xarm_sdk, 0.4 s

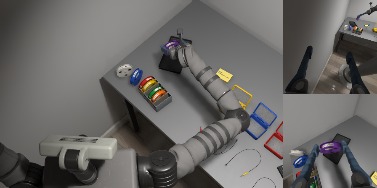R 705 -338 201, 73 21 -65, 27 -96 -1, 81. L 165 507 361, 76 -39 -52, -51 -86 -10, 124. Camera -296 -277 1594, 47 7 -88, -6 -99 -11
right.set_servo_cartesian([704.5, -338.3, 201.3, -179.3, -49.5, 15.2])
right.set_gripper_position(552)
left.set_servo_cartesian([165.0, 506.8, 361.4, -169.1, -57.9, -39.9])
left.set_gripper_position(850)

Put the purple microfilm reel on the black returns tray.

right.set_servo_cartesian([768.7, -360.0, 137.0, -180.5, -50.0, 10.2])
right.set_gripper_position(507)
left.set_servo_cartesian([164.9, 506.8, 361.5, -169.0, -57.9, -39.9])
